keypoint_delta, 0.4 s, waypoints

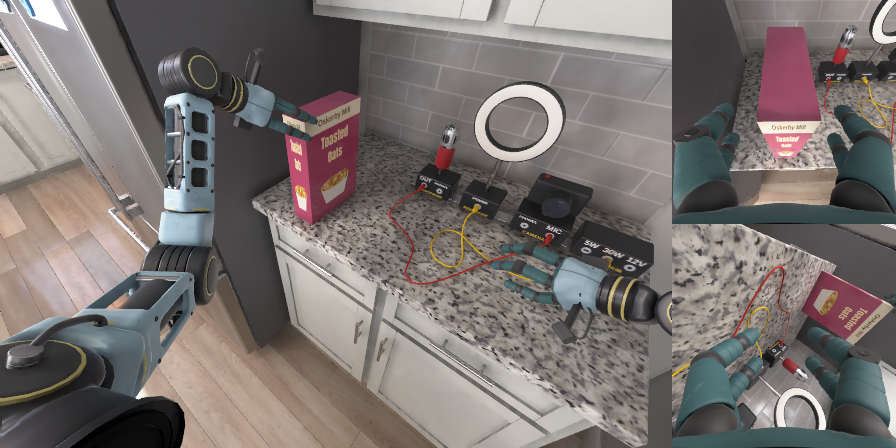R 320 416 327, -50 48 72, -64 -77 7, 49, tips 19 -33 131, 19 33 131, -19 33 131, -19 -33 131. L -102 258 606, 54 58 61, 75 0 -66, 104, tips 18 60 131, 19 -60 131, -19 -60 131, -19 60 131. Base. Camera 554, 0 68 73, 100 0 0

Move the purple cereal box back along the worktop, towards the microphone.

R500500500500500500500500500t500500500i500500500m500500500r500500500 L535532529495501507500501498t500500500i500500500m500500500r500501500 B500500500
